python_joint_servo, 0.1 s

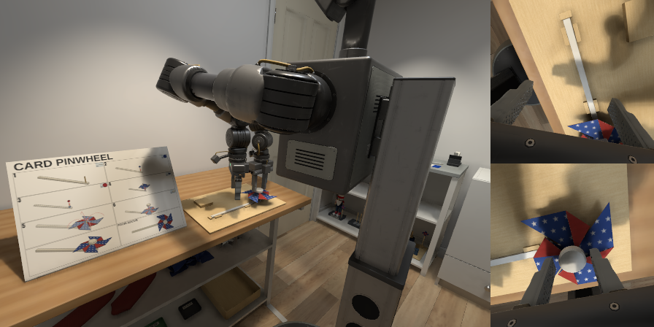R joints 91 12 -113 120 -70 -10 24, 389 -101 77, 0 0 -100, -14 -99 0, 47. L joints 98 3 -114 117 -65 -3 74, 389 49 105, 0 1 -100, 79 -61 0, 100. Torso joints 786. Base. Camera -168 638 458, 63 -72 -29, -74 -67 5
right.servo_j([1.590, 0.210, -1.967, 2.100, -1.219, -0.181, 0.423])
right.gripper.move(0.047)
left.servo_j([1.708, 0.046, -1.997, 2.042, -1.142, -0.060, 1.290])
left.gripper.move(0.100)
torso.move(0.786)
base.move(0.000, 0.000, 0.000)

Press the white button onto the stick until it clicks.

right.servo_j([1.600, 0.212, -1.960, 2.107, -1.223, -0.170, 0.429])
